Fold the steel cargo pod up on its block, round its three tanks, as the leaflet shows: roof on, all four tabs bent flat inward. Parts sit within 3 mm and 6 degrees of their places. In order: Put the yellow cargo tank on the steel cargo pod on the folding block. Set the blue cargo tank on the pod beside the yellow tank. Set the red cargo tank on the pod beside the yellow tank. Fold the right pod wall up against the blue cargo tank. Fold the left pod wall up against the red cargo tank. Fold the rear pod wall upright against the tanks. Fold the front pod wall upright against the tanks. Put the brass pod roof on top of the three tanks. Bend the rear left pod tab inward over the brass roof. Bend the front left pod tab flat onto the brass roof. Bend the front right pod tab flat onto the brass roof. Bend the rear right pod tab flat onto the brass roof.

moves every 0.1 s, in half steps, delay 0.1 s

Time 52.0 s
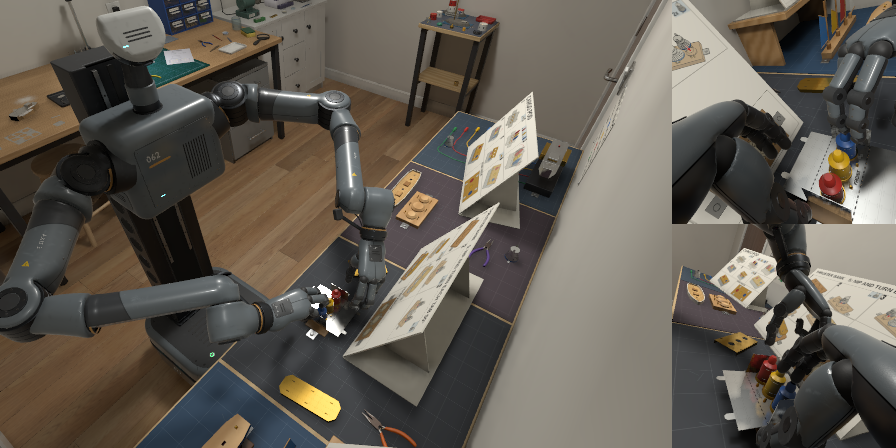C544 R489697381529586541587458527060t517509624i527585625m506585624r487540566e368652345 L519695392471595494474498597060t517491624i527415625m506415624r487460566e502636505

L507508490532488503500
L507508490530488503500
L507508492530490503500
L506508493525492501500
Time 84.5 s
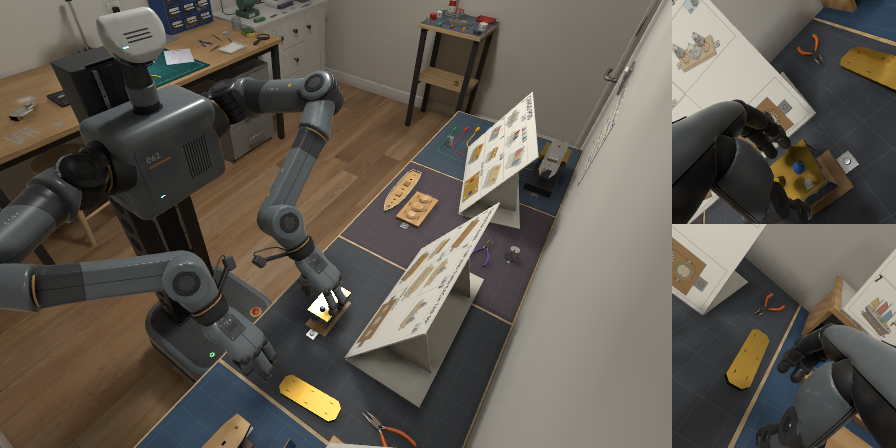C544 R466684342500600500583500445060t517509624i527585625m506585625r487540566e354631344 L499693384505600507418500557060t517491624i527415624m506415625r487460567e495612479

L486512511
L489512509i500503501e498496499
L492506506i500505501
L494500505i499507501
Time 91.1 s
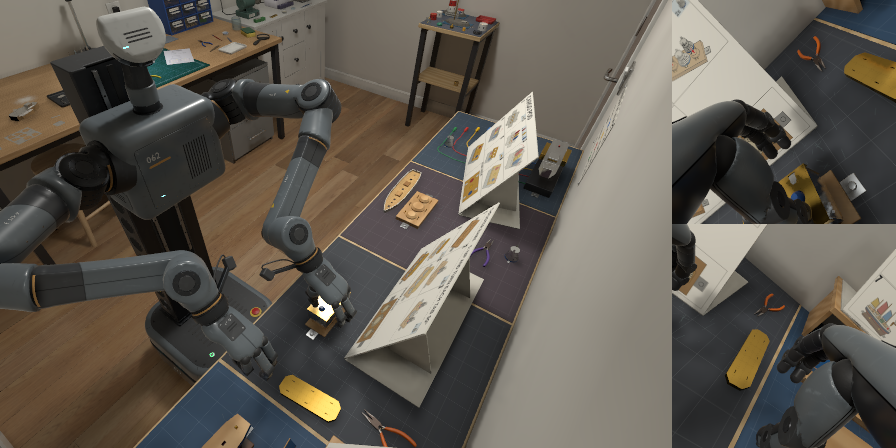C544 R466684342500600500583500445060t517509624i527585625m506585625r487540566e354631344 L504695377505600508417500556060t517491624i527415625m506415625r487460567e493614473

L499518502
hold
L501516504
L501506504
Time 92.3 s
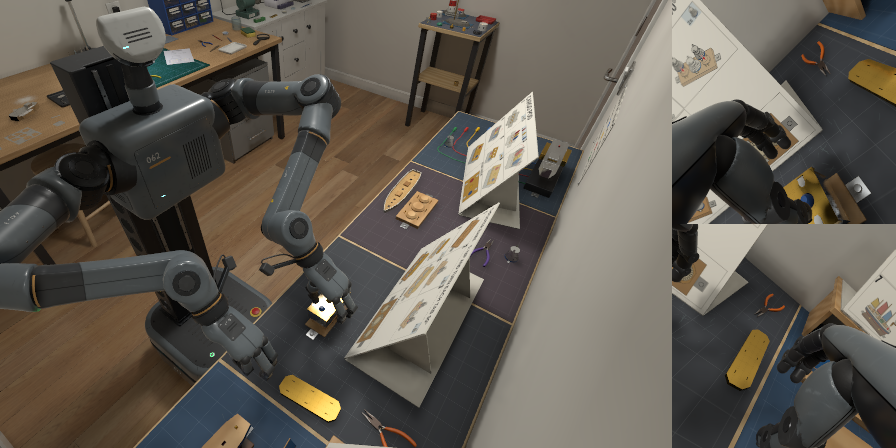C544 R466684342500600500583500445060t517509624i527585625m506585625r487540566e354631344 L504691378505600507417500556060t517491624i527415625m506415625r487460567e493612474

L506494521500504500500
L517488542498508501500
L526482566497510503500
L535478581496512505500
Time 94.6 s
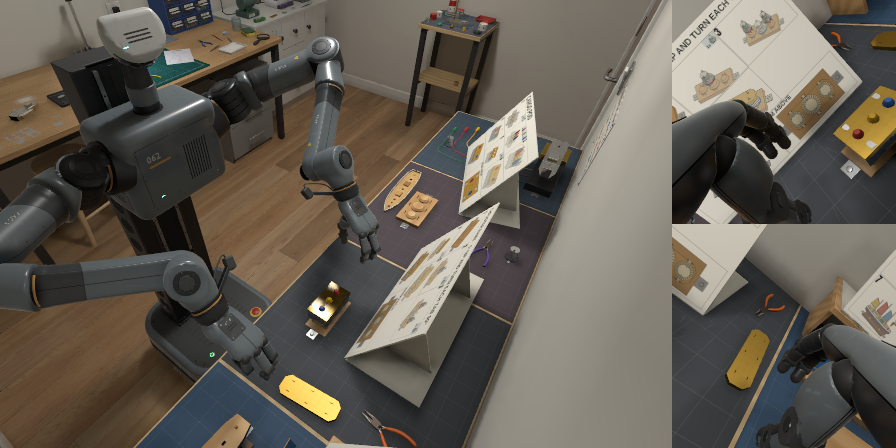C544 R466684342500600500583500445060t517509624i527585625m506585625r487540566e354631344 L519681415500600500431500572060t516491624i527415625m506415625r487460567e496606520

done
